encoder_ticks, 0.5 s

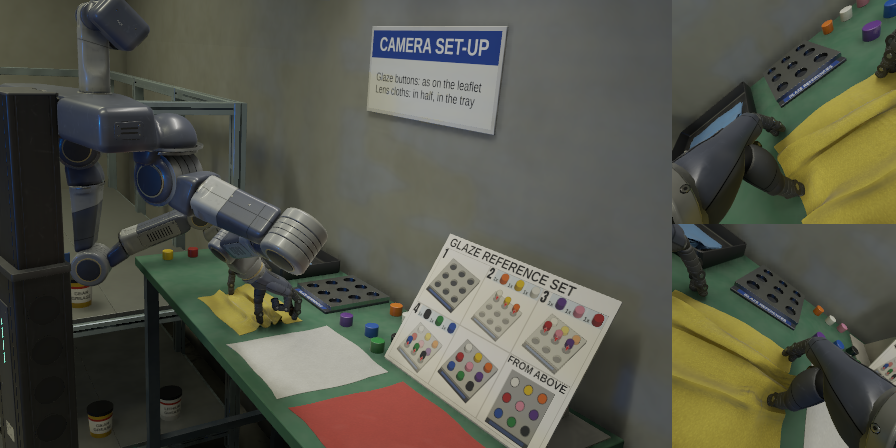R joints 70 73 -136 131 3 -72 106, 351 -210 18, 6 7 -100, 96 -26 4, 68, tips 16 17 127, 24 101 126, 6 100 127, -10 39 63, -21 39 57. L joints -31 7 -5 107 -9 -76 22, 419 -17 16, 1 -8 -100, -97 26 -3, 87, tips 16 -1 125, 24 -102 125, 6 -103 126, -10 -40 65, -21 -39 59. Torso joints 608. Base. Camera -525 -1304 627, 67 69 -26, 73 -68 6
2846,2883,503,3536,2086,1227,3259,68,16,17,127,24,101,126,6,100,127,-10,39,63,-21,39,57,1697,2129,1987,3266,1941,1179,2297,87,16,-1,125,24,-102,125,6,-103,126,-10,-40,65,-21,-39,59,608,0,0,2048

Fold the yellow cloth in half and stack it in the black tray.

2847,2876,488,3532,2077,1228,3262,96,15,-20,120,24,107,124,6,106,125,-10,41,66,-21,39,58,1696,2120,1986,3265,1939,1187,2299,96,15,16,121,24,-106,124,6,-107,125,-10,-40,66,-21,-39,59,607,0,0,2048
